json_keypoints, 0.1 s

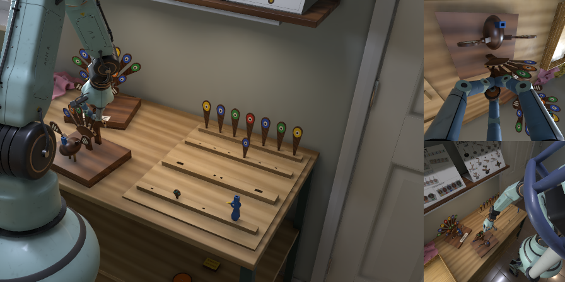R 417 192 186, 15 41 -90, 58 71 41, 0, tips 0 -7 144, 7 3 144, -9 4 146. Base. Camera -496 -694 919, 74 38 -56, 47 -88 3
{"arm": {"points": [399.8, 142.6, 294.5, 411.6, 184.6, 182.2, 423.2, 198.8, 190.6], "thumb": [0.0, -6.8, 143.8], "index": [6.6, 3.5, 144.4], "middle": [-9.1, 4.1, 146.0]}, "base": [0.0, 0.0, 0.000]}

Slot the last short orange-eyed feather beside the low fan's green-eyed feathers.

{"arm": {"points": [402.5, 144.7, 292.5, 409.6, 181.6, 177.3, 429.3, 206.1, 191.5], "thumb": [-3.0, -0.8, 139.8], "index": [-18.4, -0.7, 127.4], "middle": [25.8, -7.9, 117.0]}, "base": [-0.1, 0.0, 0.000]}
